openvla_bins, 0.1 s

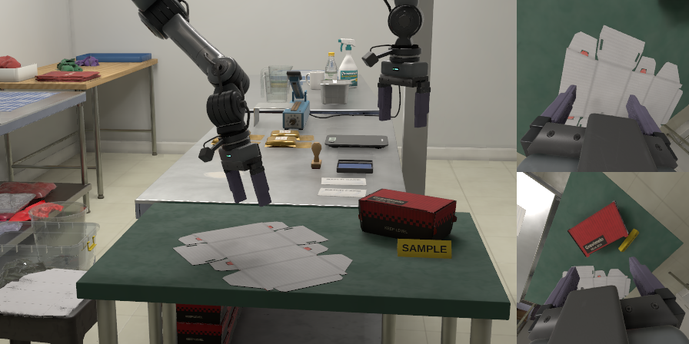R 311 -117 1608, 1 97 24, 58 19 -79, 94. L -15 58 1652, 27 94 21, 53 4 -85, 94. Base. Camera 551, -1 -97 -24

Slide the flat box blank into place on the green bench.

128 128 128 128 128 128 255 125 129 132 128 127 129 255 128 128 128
